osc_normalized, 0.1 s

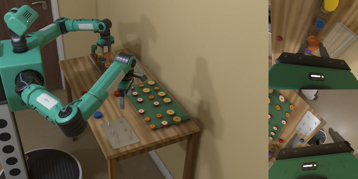R 502 -402 285, 0 0 -100, -56 -83 0, 110. L 571 294 177, -1 -1 -100, 94 34 -1, 44. Base. Camera 151 -1577 1154, 26 79 -55, 95 -31 1

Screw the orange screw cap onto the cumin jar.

[0.000, 0.000, 0.000, 0.000, 0.000, 0.000, -1.00, 0.007, -0.028, -0.055, 0.000, 0.000, 0.000, 0.43, 0.000, 0.000, 0.000]
